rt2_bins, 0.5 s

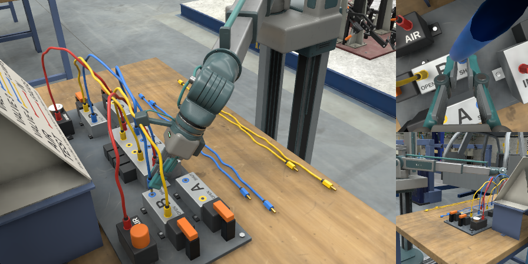R 805 542 97, 50 -18 -85, -34 -94 0, 13. Camera 1053 1131 633, -43 -71 -55, -85 53 -3

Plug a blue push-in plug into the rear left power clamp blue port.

0 128 128 115 128 128 128 255
